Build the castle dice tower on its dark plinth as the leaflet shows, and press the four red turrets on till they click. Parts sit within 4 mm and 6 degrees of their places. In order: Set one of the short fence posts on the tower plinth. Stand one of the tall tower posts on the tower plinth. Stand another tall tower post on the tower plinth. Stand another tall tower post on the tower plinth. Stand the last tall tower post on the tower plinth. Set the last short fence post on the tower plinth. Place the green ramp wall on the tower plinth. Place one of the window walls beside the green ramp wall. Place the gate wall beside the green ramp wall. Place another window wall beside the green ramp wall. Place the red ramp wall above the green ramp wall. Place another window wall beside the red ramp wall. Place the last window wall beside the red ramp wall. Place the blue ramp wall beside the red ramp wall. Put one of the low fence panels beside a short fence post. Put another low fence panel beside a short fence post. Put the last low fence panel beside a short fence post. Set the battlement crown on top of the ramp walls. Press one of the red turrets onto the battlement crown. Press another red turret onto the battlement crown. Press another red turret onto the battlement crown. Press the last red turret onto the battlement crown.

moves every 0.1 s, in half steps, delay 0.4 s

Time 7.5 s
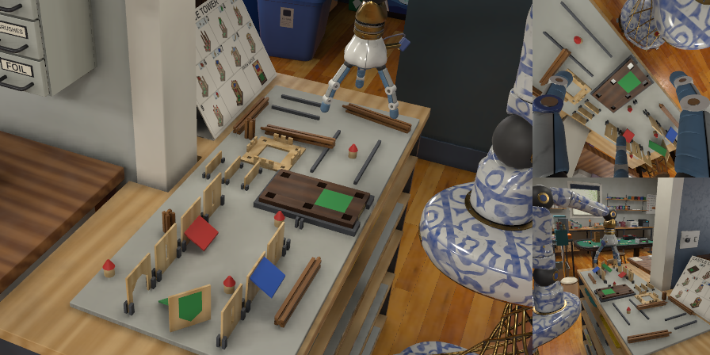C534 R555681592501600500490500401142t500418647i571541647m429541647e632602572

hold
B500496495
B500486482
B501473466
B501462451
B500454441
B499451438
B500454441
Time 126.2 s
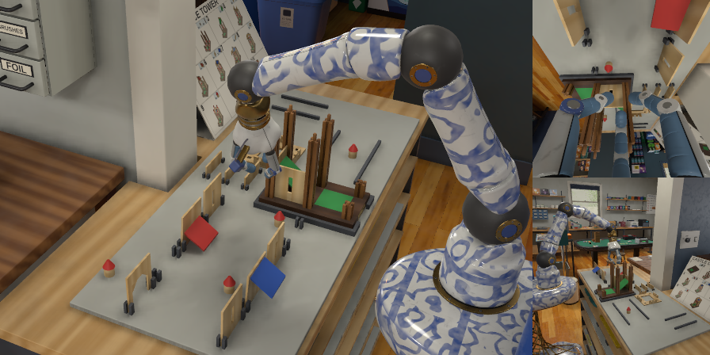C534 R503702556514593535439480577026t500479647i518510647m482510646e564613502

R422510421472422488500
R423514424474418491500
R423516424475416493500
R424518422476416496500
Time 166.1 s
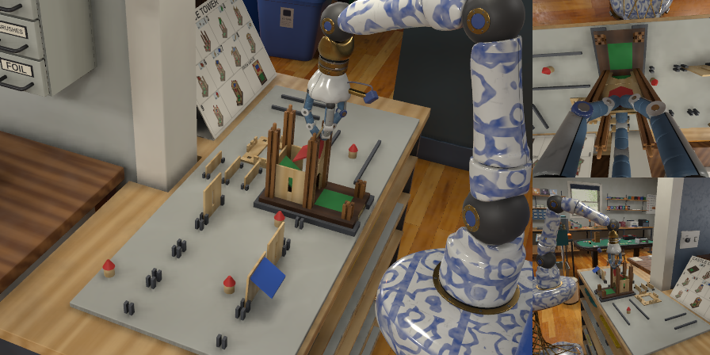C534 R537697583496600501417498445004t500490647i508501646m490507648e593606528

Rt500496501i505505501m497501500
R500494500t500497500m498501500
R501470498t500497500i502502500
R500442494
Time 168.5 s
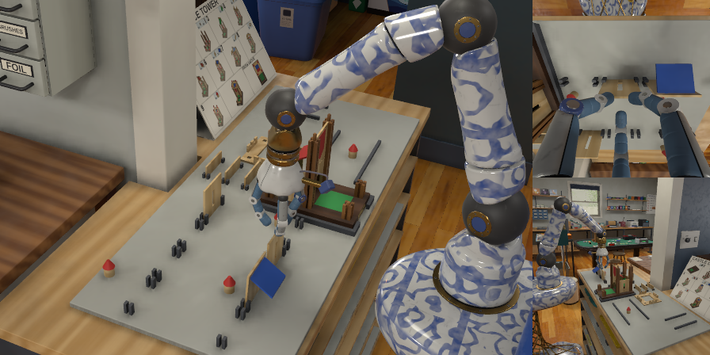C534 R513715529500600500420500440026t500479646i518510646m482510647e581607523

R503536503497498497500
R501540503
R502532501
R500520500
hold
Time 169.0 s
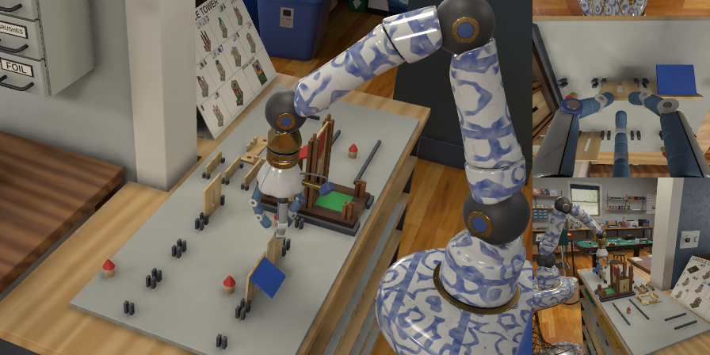C534 R514718529501600500420501440026t500479646i518510646m482510647e580608524

R500500500
hold
hold
hold
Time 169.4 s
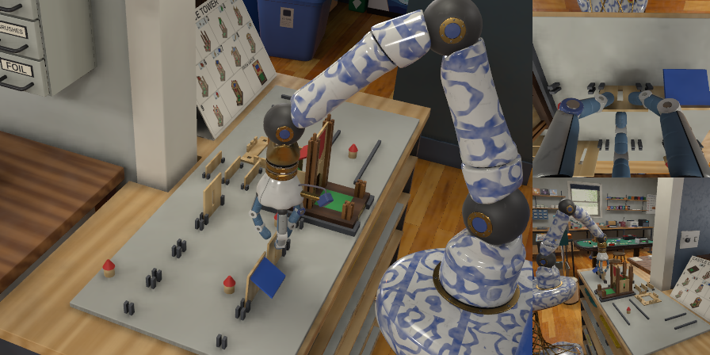C534 R514724529501600499420500439026t500479646i518510646m482510647e577610527

R499500502t500505500i496498500m504498500
hold
Rm504498500
Rt500505500i496498500m505498500
Ri496498500m504498500
Rt500505500i496498500m505497500
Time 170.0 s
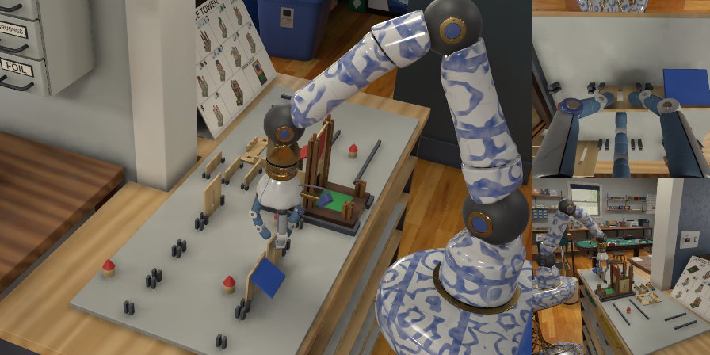C534 R514724529501600499420500440024t500480646i518510646m482510647e577610527

Rt500505500i496498500m505497500
Rt500505500i496498500m505497500
Rt500505500i496498500m500500499
Rt500506500i499500500
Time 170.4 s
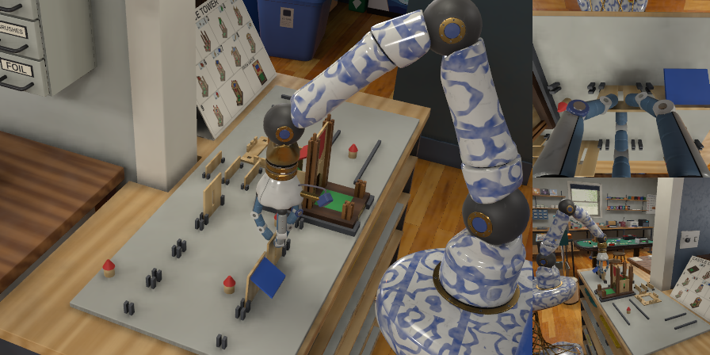C534 R514724529501600499420500440013t500487646i513507646m487508647e577610527

Rt500505497i494497496m509494495
R500498500t500513492i484491489m521488488
R500486500t500519485i475485480m530482478
R500472500t500521485i475486479m530482476
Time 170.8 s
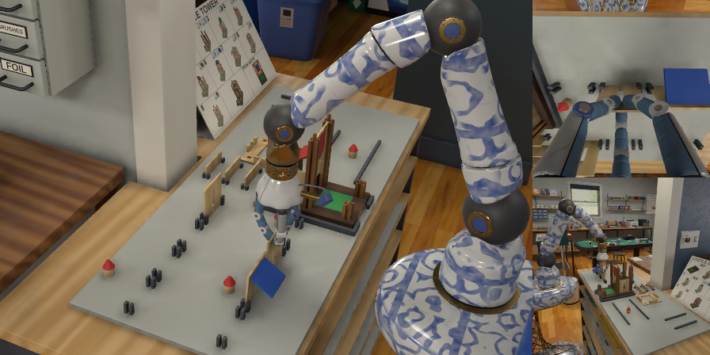C534 R514724529501600499420500440006t500491647i509505647m489506648e577610527

R500458500
R500454500i476487480
R500468500
Ri476487481
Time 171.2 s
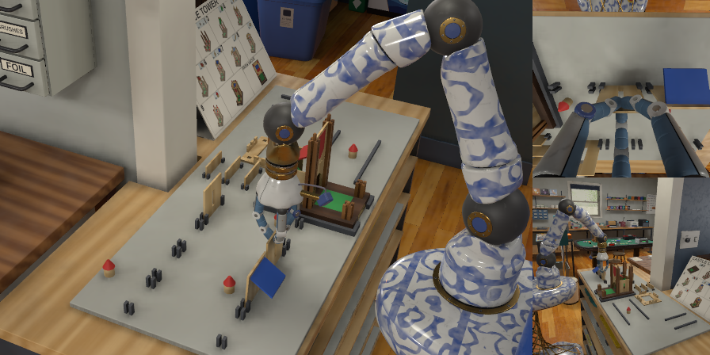C534 R514723529501600499420500440000t500494646i506503645m491506647e577610527

R500498500
hold
R501496503500502500500
R502482518502512501500
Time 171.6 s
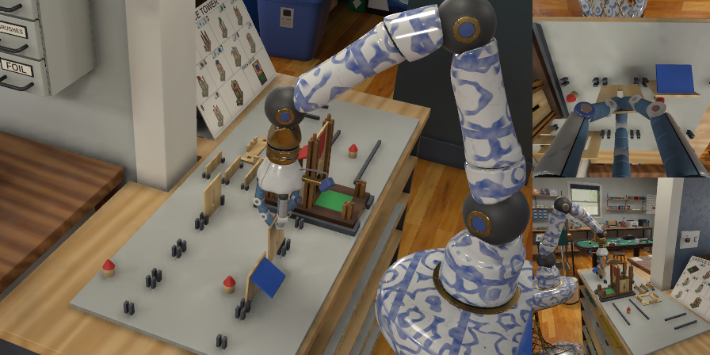C534 R514715529501600499420500440000t500494645i506502644m491506647e581607524

R507462534502524501500
R512440551503544503500
R512428562502560505500
R514424567504572506500
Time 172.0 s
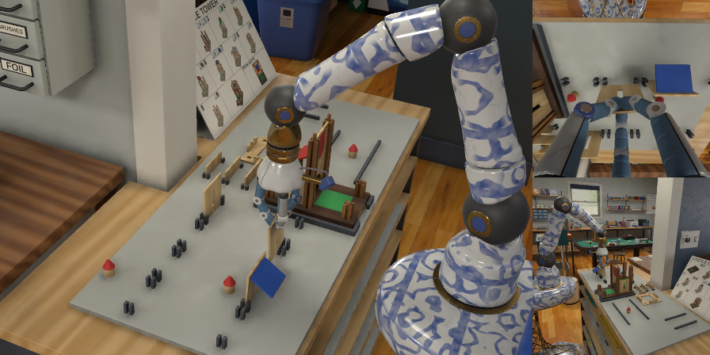C534 R514714529501600499420500440000t500494645i506502644m491506647e581607523

R514426569504578508500
R512428566504582508500
R511430564501582509500
R511430564500580511500
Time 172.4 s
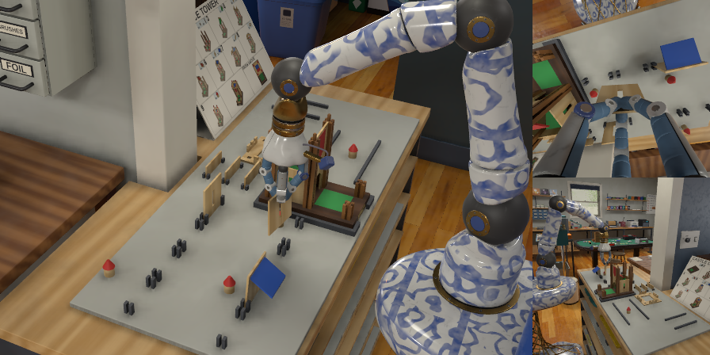C534 R515703539499600501406499466000t500494645i506502644m491506647e587605520

R514430567500580511500
R515430571500576511500
R512434572500568511500
R512452566501552509500
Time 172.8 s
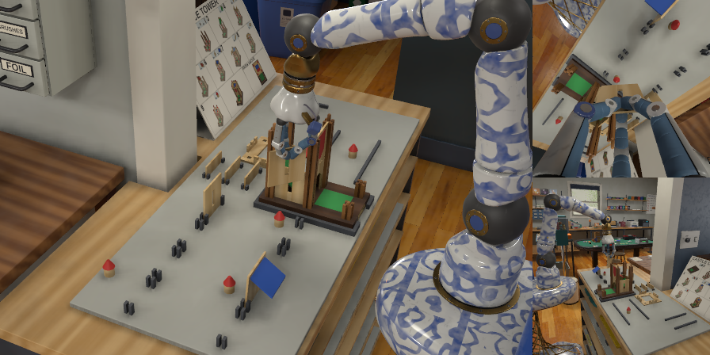C534 R518688553495600505403494524000t500494645i506502644m491506647e592603516

R511472553501536504500
R506490530499518502500
R500498511
R500500500502500501500
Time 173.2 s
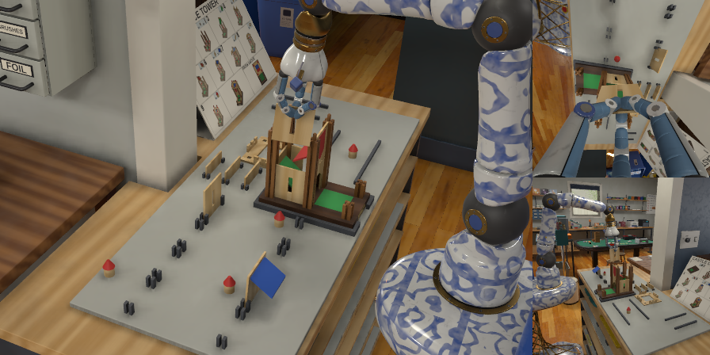C534 R520673568491599509431487571000t500494645i506502644m491506647e594603517

hold
hold
hold
hold
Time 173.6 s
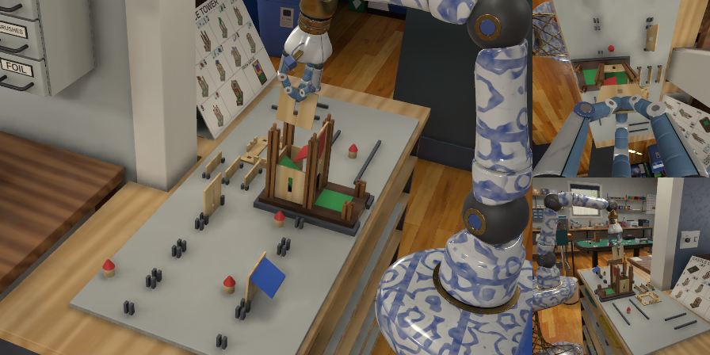C534 R522669575490599510444486582000t500494645i506502644m491506647e593604519

R503506503
R504514506500502500500
R505520504
R502520501
R500514500
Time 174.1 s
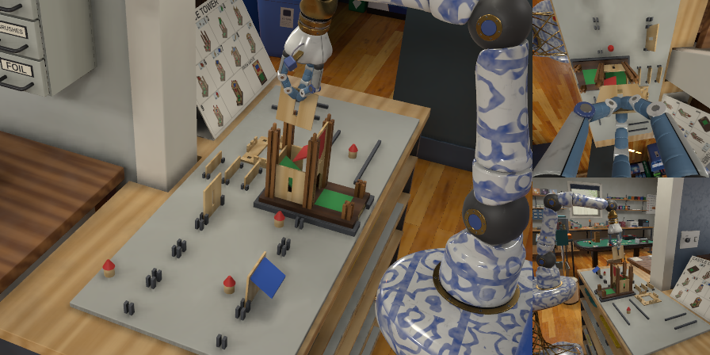C534 R522670575490599511444485581000t500494645i506502644m491506647e593604519

hold
hold
hold
hold
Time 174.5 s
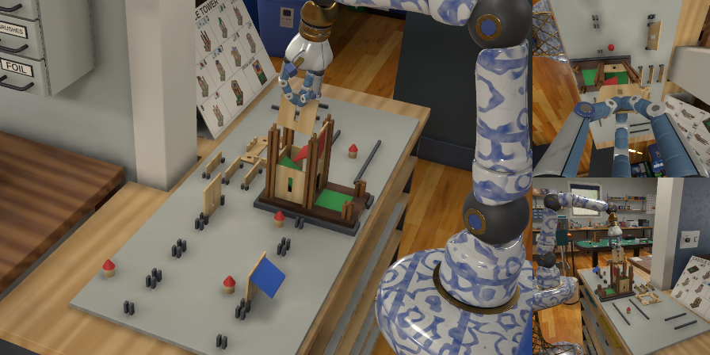C534 R522673576490599511445485582000t500494645i506502644m491506647e593604519

R501500503497500501500
R501502503
R501508503
R500512500
R503510499
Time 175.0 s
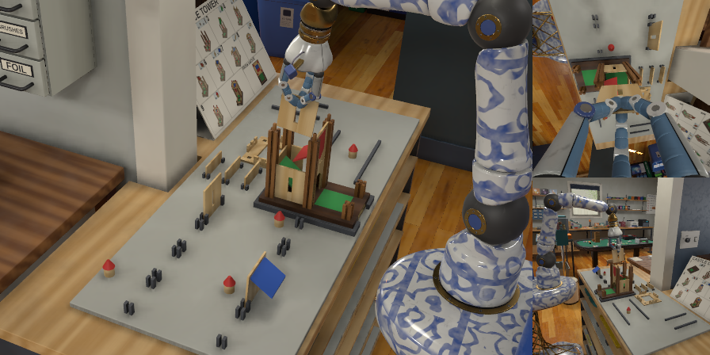C534 R522674576490599511444485582000t500494645i506502644m491506647e593604519

R503508499
R503508499
R500508500
R500508500
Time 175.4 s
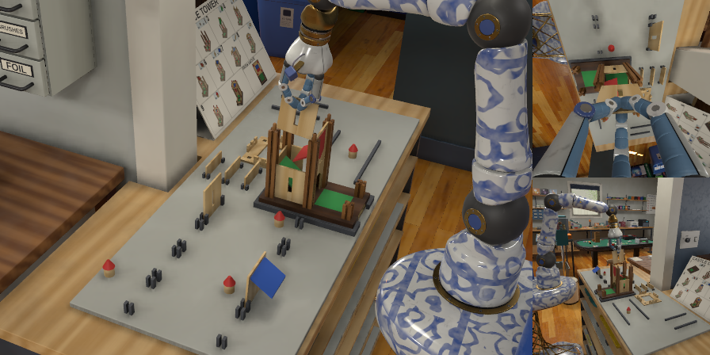C534 R523676576490599510445486582000t500494645i506502644m491506647e593604520

R500508500
R500506500
hold
hold
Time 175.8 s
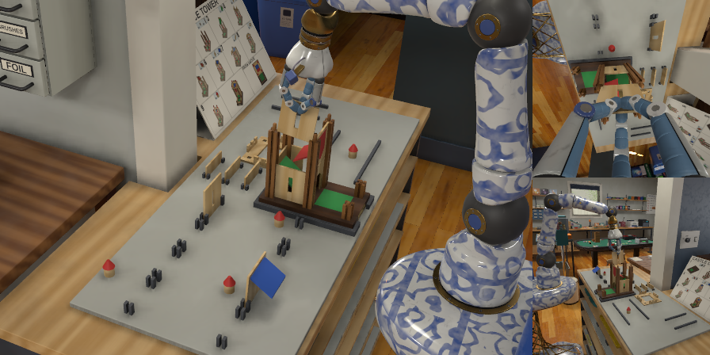C534 R523677576490599510445486582000t500494645i506502644m491506647e593604520

hold
R492516504495500490500
R485534507490500480500
R484548509493500483500
R493554502
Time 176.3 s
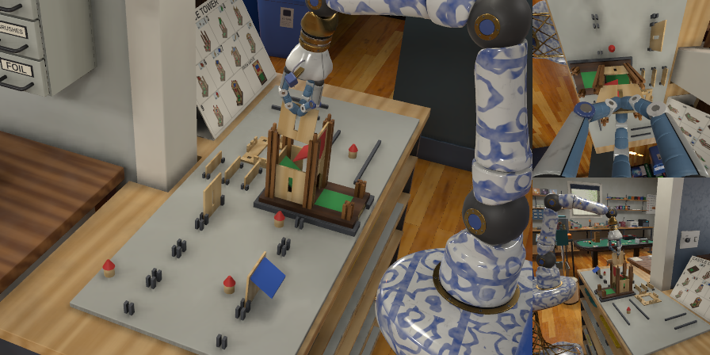C534 R523679576490599510445486582000t500494645i506502644m491506647e593604520

R501556498
R500554500
R499542502e499506515
R500528500
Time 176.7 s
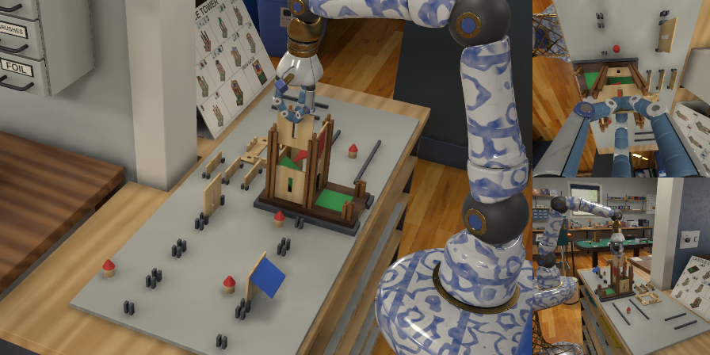C534 R521685577499600505444495582000t500494645i506502644m491506647e587607527

hold
R500504500
R500502500
hold
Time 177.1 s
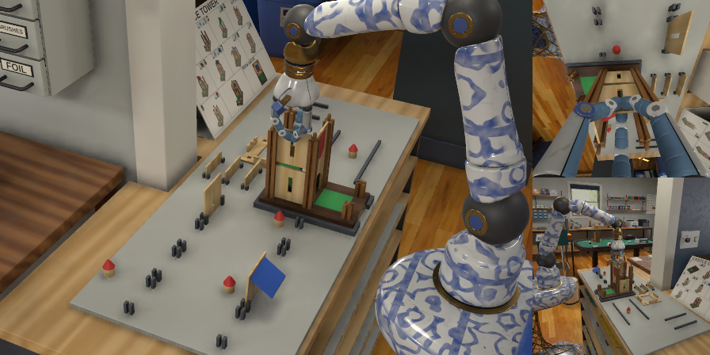C534 R521696577500600506444495582000t500494645i506502644m491506647e585608529

Rt500516490i481490486m523486484
R500500500t500505497i493496496m508495496
Rt500499500i501500500m499500500
R500500500t500499500i501501500m499501500
Rt500499500i501501500m499501500
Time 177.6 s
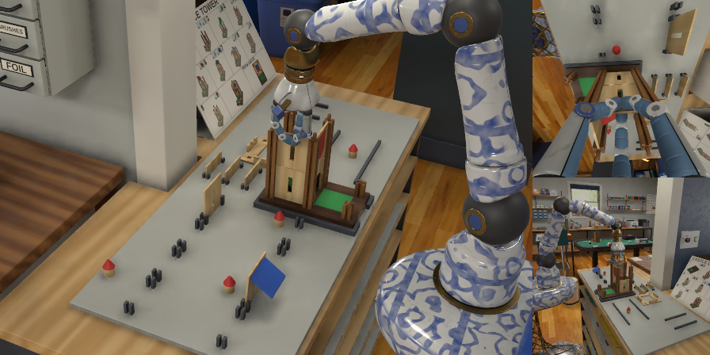C534 R521697577499600506444495582000t500494645i506502644m491506647e585608530

Rt500498499i502501499m499501499
Rt500494500i505503500m496502499
Rt500492500i507505501m493503499
Rt500492501m495502500
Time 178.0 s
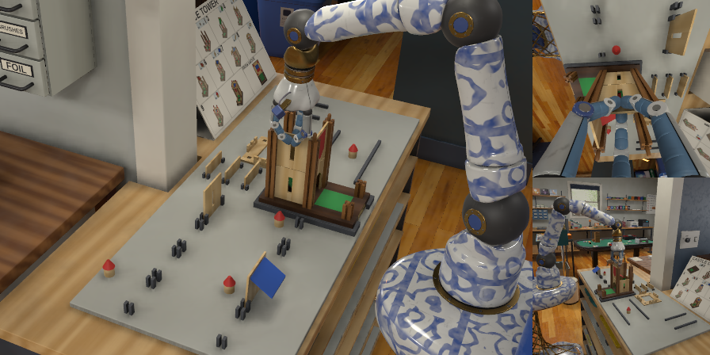C534 R521697577500600506444495582004t500491646i508503645m489507647e585608530

Ri505504502
R500494500t500496500i504503501m499501500
R501472498500498500500t500497500m499501500
R495446496500492500500i502502500
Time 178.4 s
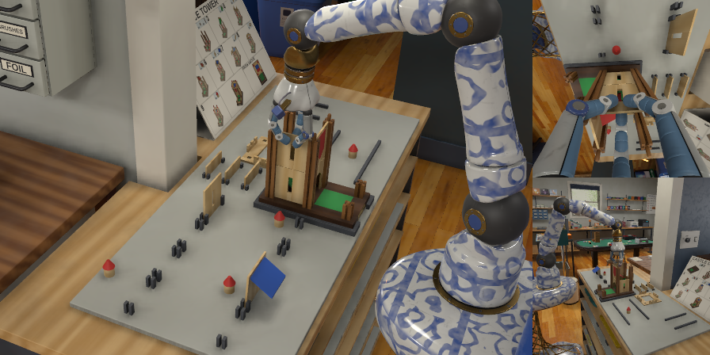C534 R521697577500600506444495582016t500485646i513506645m485509646e585608530

R471432492498470499500
R445436489497448497500
R419472488498430495500
R407510488498418495500
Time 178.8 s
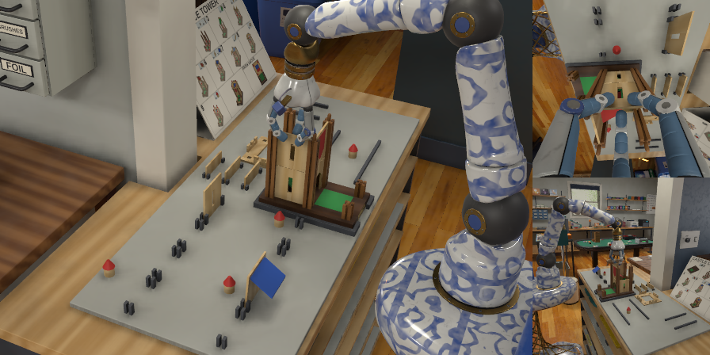C534 R521693577499600506443495582024t500480646i517510646m483510647e586608529

R407538488498412495500
R417550489499412497500
R425560490498412499500
R429570492498412499500
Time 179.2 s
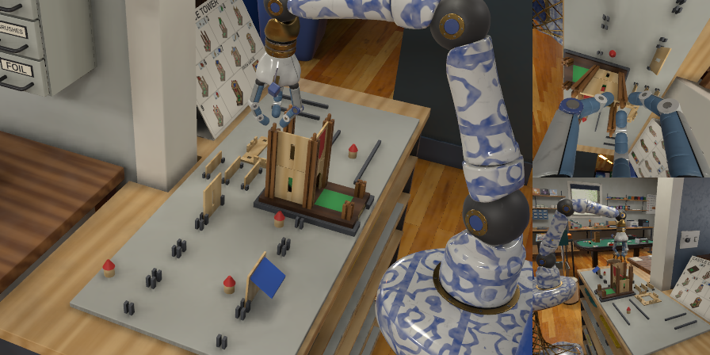C534 R508684574500600504415498552026t500479646i518510646m482510647e581610532

R434582494498416499500
R445588493498422499500
R463580495500442500500e470548532
R482566498499462502500e483532524
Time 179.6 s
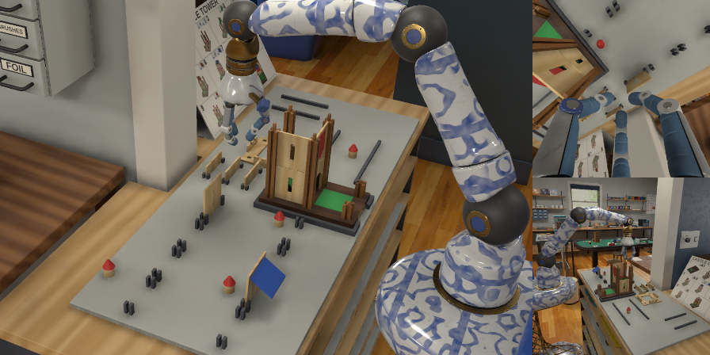C534 R491695572500600501400501490026t500479646i518510646m482510647e568620542

R494536500499482502500e494514511
R498512499
hold
hold
